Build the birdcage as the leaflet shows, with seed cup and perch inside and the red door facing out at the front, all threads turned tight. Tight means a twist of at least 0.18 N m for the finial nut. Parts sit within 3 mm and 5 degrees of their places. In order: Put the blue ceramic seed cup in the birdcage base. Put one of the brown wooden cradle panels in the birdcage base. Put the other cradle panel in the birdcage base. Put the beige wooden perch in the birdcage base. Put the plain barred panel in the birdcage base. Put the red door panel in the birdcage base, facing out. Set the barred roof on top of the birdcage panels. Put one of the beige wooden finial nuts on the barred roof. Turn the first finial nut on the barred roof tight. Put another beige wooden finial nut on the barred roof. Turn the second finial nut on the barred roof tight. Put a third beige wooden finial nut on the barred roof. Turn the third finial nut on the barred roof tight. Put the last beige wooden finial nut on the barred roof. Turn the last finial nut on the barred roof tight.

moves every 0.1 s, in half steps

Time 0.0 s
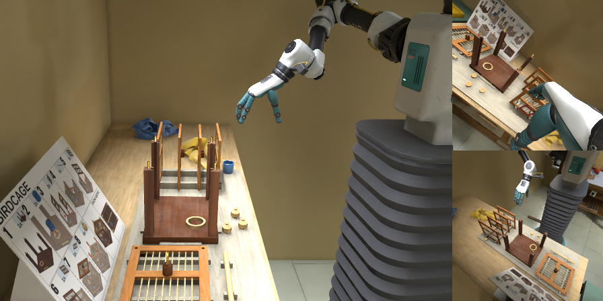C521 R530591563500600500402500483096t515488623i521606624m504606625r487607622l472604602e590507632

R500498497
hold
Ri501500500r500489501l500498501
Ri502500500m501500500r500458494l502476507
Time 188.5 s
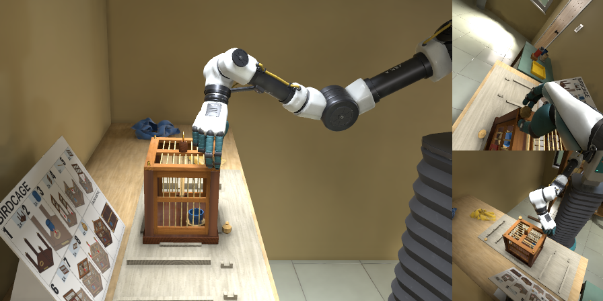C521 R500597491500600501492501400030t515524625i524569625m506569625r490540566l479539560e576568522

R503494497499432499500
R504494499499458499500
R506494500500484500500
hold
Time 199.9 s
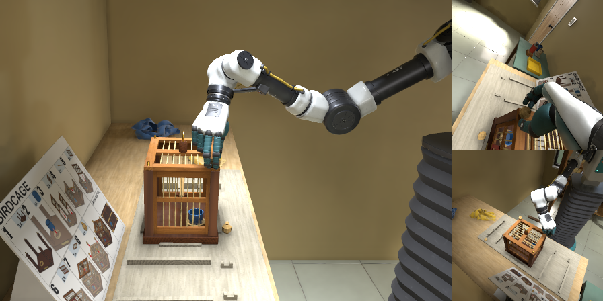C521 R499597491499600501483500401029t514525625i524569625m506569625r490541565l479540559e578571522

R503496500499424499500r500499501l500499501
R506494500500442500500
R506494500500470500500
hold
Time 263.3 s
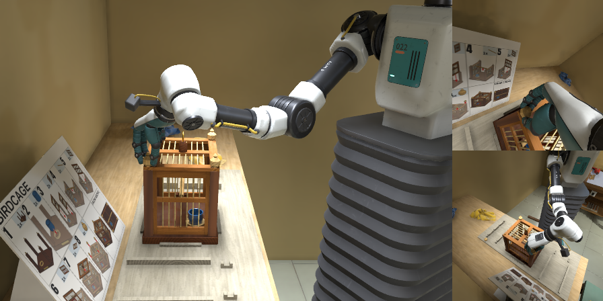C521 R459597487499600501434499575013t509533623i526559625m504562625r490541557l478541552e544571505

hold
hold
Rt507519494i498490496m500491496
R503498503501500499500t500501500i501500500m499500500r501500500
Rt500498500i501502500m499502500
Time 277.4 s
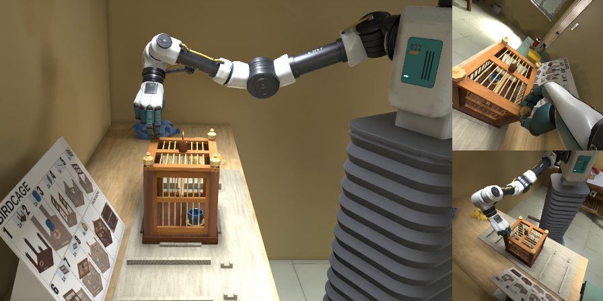C521 R456597538500600500496500400016t515532624i524563625m506564624r490543556l478542551e531558564

R506500500500576500500
R506498500500588500500
R507498499499596501500
R506498497499596501500
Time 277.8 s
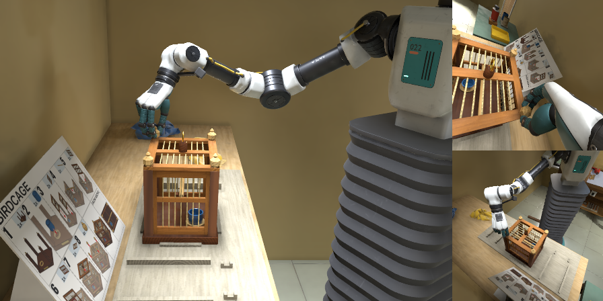C521 R456597537499600500440500420016t514532624i524563625m506564625r490543556l478542551e541569578

R506500497499598501500
R504500496500604500500
R503498497500610500500
R503498497500612500500
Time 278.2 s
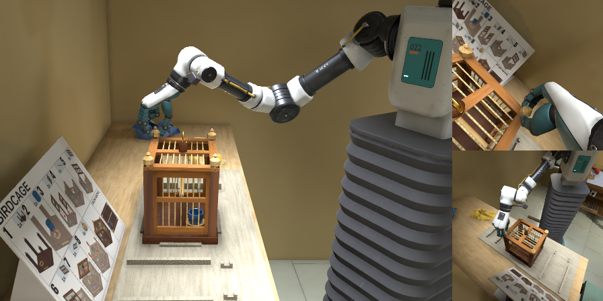C521 R456597537500600500402499481016t514533623i524563625m506564625r490543556l478542551e548579573

R503498497503612500500
R504500499503612500500
R504500499503612500500
R504498499501612499500
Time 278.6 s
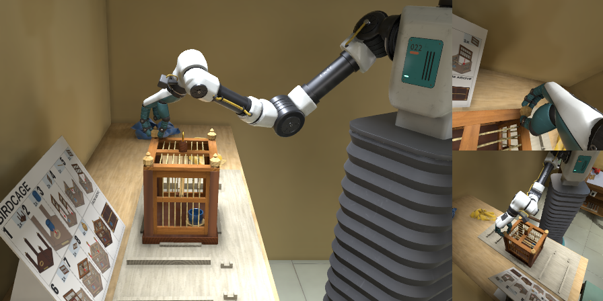C521 R456597537499600500416499554016t515533623i524563625m506564625r490543556l478542551e547583550

R503498500501610499500t504522492
R503498500501608499500
R504498499503602500500
R504498499503588500500
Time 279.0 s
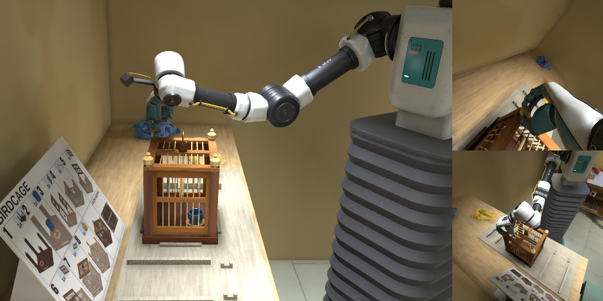C521 R456597537500600501473499596016t516532624i524563625m506563625r490543556l478542551e539571533

R503498500501572499500
R503498500499564499500t503521492m500490496
R506498500500542500500
hold
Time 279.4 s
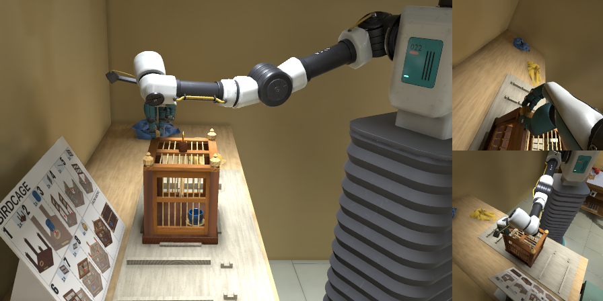C521 R455597537500600501510499599016t516532624i524563625m506563624r490543556l478542551e532556526

hold
hold
R506498500500490500500t501512496i498493498m500495498
R504498499500476500500t500501500i500499500m500499500
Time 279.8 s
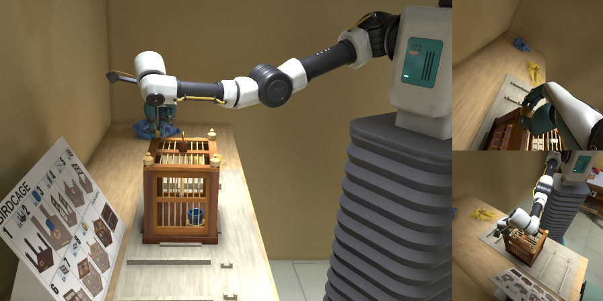C521 R455597537500600501506499600017t517532624i524564625m506563625r490543556l478542551e533556526

R506498500500454500500t500498500i500502500m500502500
R506498500500434500500t499496500i500504500m500504500
R504498501500420500500m500504500
R503496500500406500500i500502500
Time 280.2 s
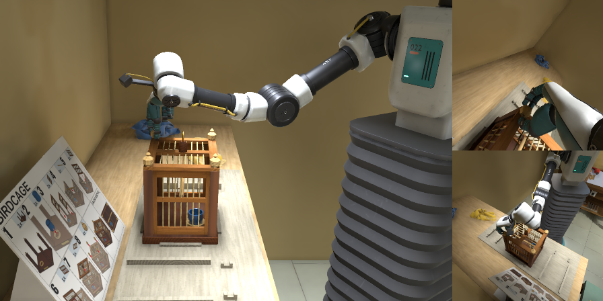C521 R456597537500600501461499592025t516528624i524568625m505567625r490543556l478542551e539571532

R504494501500396500500t500497500r500499502l500499501
R504494501500390500500t499497500m501501500r500498506l501498505
R503494503500388500500i500501500r500499504l500499503
R501496501500386500500r500497504l501499505
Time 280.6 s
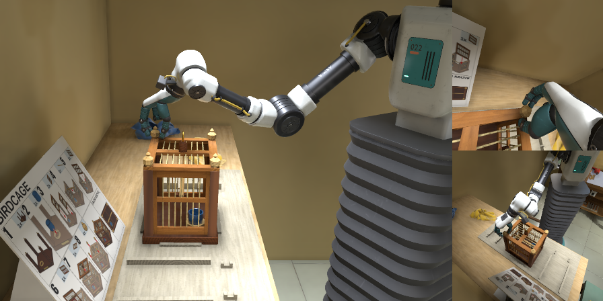C521 R456597537500600501408500539029t515525624i524569625m506568625r490541561l478540555e547582549

R503494500500388500500m500501500r500498504l500499504
R503494500499388501500
R503494497497390500500
R503496500499392499500r500501502l501500501
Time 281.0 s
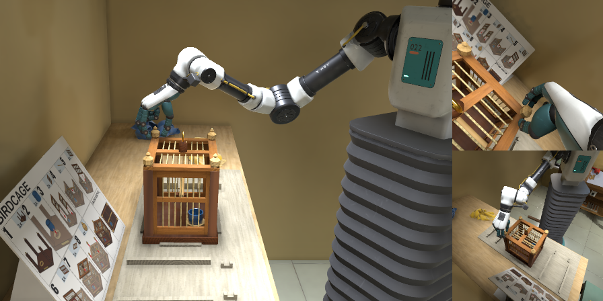C521 R456597537500600502407500463029t515525624i524569625m506569625r490539564l478539559e548580571

R501494499499396499500l501500501
R500494500499400499500
R501494499497402497500
R501494499497406497500
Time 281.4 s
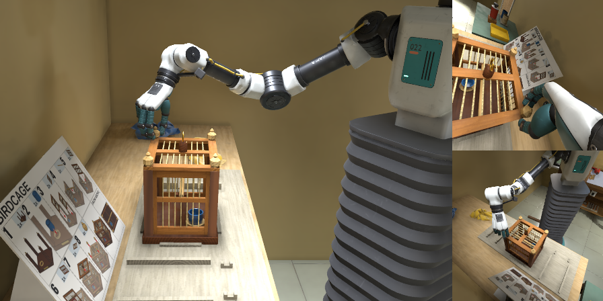C521 R456597537500600502453502412029t515525624i524569625m506569625r490540566l479539559e541570577

R500494500497412500500
R501496499499420501500
R506496497500446500500
R506494497500474500500
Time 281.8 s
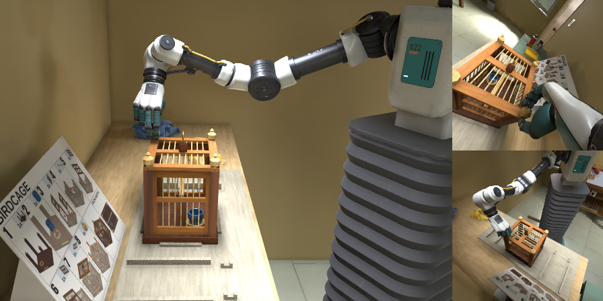C521 R455597537500600500497500400029t515525624i524569625m506569625r490540566l479539559e532560565

hold
hold
hold
hold
hold
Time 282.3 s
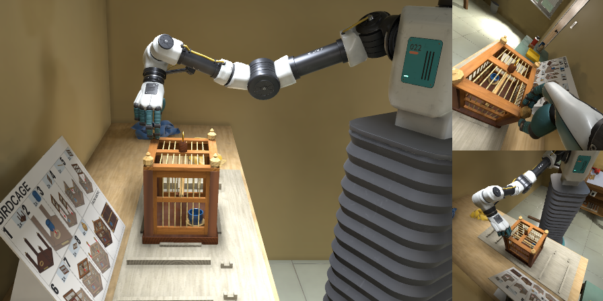C521 R456597537500600500498500400029t515525624i524569625m506569625r490540566l479539559e531559564

R501496499
hold
hold
hold
R506496500500502500500t500503500i500496500m500496500
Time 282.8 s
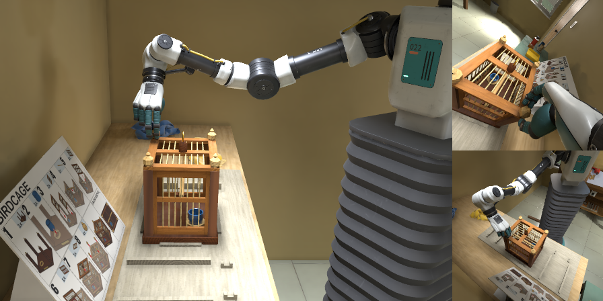C521 R455597537500600500498500400029t515525624i524569625m506569625r490540566l479539559e531559564

hold
R506496500500506500500i500496500m500496500
R504496499500512500500t500503500i500496500m500496500
R503496500500526500500
